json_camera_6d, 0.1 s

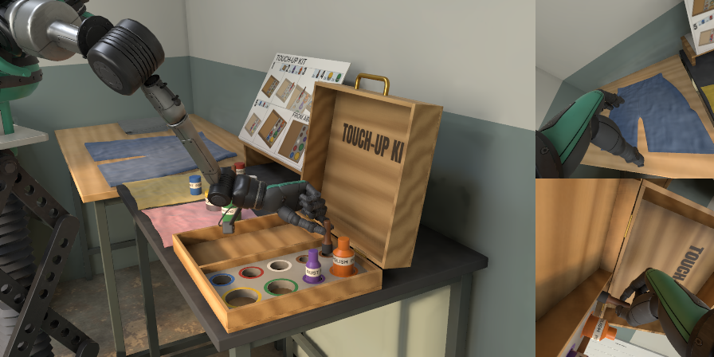R 114 98 1057, 73 52 -44, 64 -30 71, 2, tips 16 34 125, 16 58 126, 6 44 68, -10 41 60, -22 41 54. L -533 -403 1682, 4 95 31, -67 25 -70, 96, tips 15 12 123, 21 -106 124, 4 -106 125, -13 -107 122, -28 -104 102. Base. Camera 509, -3 -95 -31
{"right": {"position": [0.114, 0.098, 1.057], "rotation": [-0.229, 0.801, 0.553, 0.640, -0.305, 0.706], "gripper": 0.002, "thumb": [0.016, 0.034, 0.125], "index": [0.016, 0.058, 0.126], "middle": [0.006, 0.044, 0.068], "ring": [-0.010, 0.041, 0.060], "little": [-0.022, 0.041, 0.054]}, "left": {"position": [-0.533, -0.403, 1.682], "rotation": [0.740, 0.186, -0.647, -0.672, 0.254, -0.696], "gripper": 0.096, "thumb": [0.015, 0.012, 0.123], "index": [0.021, -0.106, 0.124], "middle": [0.004, -0.106, 0.125], "ring": [-0.013, -0.107, 0.122], "little": [-0.028, -0.104, 0.102]}, "base": [0.000, 0.000, 0.000]}

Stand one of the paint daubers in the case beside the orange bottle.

{"right": {"position": [0.114, 0.100, 1.058], "rotation": [-0.228, 0.801, 0.553, 0.640, -0.305, 0.706], "gripper": 0.000, "thumb": [0.016, 0.041, 0.123], "index": [0.017, 0.052, 0.124], "middle": [0.006, 0.044, 0.068], "ring": [-0.010, 0.041, 0.059], "little": [-0.021, 0.041, 0.054]}, "left": {"position": [-0.533, -0.403, 1.682], "rotation": [0.740, 0.186, -0.647, -0.672, 0.254, -0.696], "gripper": 0.096, "thumb": [0.015, 0.012, 0.123], "index": [0.021, -0.106, 0.124], "middle": [0.004, -0.106, 0.125], "ring": [-0.013, -0.107, 0.122], "little": [-0.028, -0.104, 0.102]}, "base": [0.000, 0.000, 0.000]}
